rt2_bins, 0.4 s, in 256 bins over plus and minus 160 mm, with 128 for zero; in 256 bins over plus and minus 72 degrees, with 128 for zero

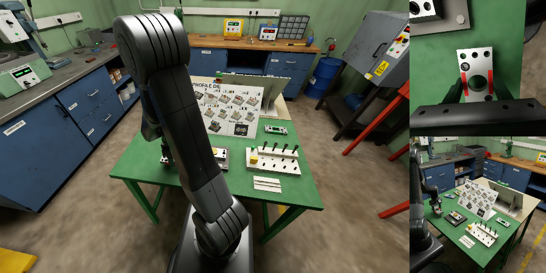R 351 253 911, 0 0 -100, -100 1 0, 58. Base. Camera -89 18 1538, 70 13 -70, 18 -98 0

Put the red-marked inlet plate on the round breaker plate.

0 161 54 164 128 128 130 144 128 128 128
